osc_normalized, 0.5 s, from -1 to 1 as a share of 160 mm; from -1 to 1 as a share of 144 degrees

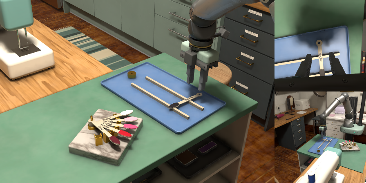R 586 -144 868, 0 0 -100, -100 4 0, 40. Camera -51 598 1451, 66 -53 -54, -62 -78 1

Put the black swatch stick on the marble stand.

[0.005, 0.003, -0.231, -0.003, 0.001, 0.000, 0.62]
